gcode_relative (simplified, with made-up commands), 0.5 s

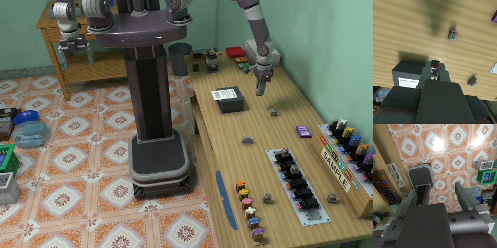R 305 -278 324, 0 0 -100, 0 -100 0, 94. L 381 515 126, 0 0 -100, 100 0 0, 20. Base. Camera 1552 9 985, -75 10 -65, 16 99 -3

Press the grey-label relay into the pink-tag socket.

T2 G91 G1 X0.2 Y0.0 Z-0.1 A0.0 B0.0 C0.0 S0.0
M100 (base) 113.8 0.1 0.1
